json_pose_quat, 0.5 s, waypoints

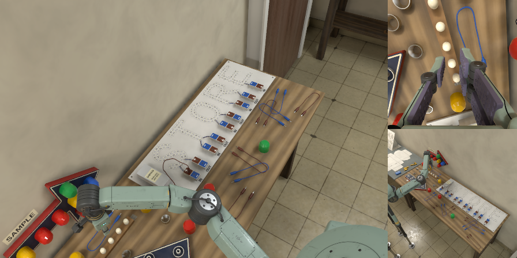R 866 98 939, 11 3 -99, 96 -27 10, 22. Base. Camera 240 278 2102, 40 -48 -78, -83 -55 -8
{"arm": {"position": [0.866, 0.098, 0.939], "rotation": [0.021, 0.795, 0.604, 0.054], "gripper": 0.022}, "base": [0.000, 0.000, 0.000]}

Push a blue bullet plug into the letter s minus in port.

{"arm": {"position": [0.912, 0.026, 0.862], "rotation": [0.020, 0.679, 0.734, 0.028]}}
